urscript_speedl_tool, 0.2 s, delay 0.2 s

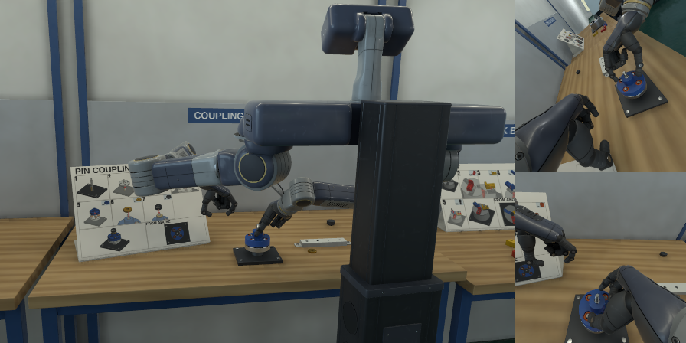R 18 452 1307, -57 82 10, 13 -3 99, 30, tips 15 16 124, 15 78 126, 6 43 68, -10 41 61, -22 40 55. L -114 435 1373, 0 100 0, -92 0 -39, 30, tips 15 -16 110, 15 -79 112, 6 -43 74, -10 -40 66, -21 -39 59. Base. Camera 548, 1 20 98, 100 -3 0

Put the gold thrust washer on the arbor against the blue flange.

speedl(in_tool([0.053, 0.093, -0.183, 0.09, -0.33, -0.31]), a=5) # right
rq_move(174) # right
set_thumb([0.000, 0.000, 0.000]) # right
set_index([0.000, 0.000, 0.000]) # right
set_middle([0.000, -0.002, 0.008]) # right
set_ring([0.000, -0.001, 0.006]) # right
set_little([0.004, 0.000, 0.007]) # right
speedl(in_tool([0.001, 0.002, 0.000, 0.00, 0.00, 0.00]), a=5) # left
rq_move(183) # left
set_thumb([0.006, -0.006, -0.011]) # left
set_index([0.000, -0.001, -0.005]) # left
set_middle([0.000, -0.005, 0.000]) # left
set_ring([0.000, -0.004, 0.006]) # left
set_little([-0.001, -0.004, 0.006]) # left
set_base([0.000, 0.000, 0.00])
